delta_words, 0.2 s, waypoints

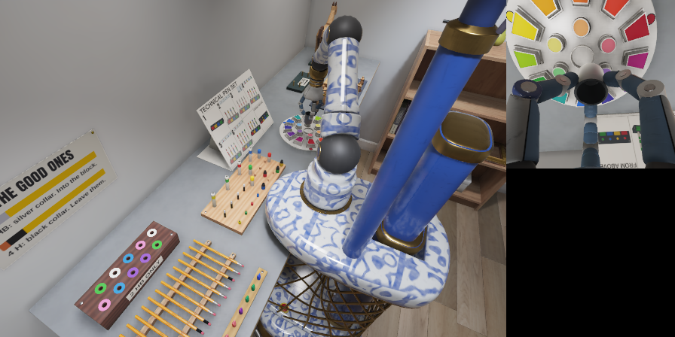R 273 705 1072, -1 100 -1, -89 -1 -46, 36, tips 0 -25 146, 22 13 147, -23 14 146. Base. Camera 822, 1 70 71, 100 -2 0

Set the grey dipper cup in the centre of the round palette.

R right 12 down 45 away 11 tipaway 0 close 15t500506498i492496497m508496497 B500500500
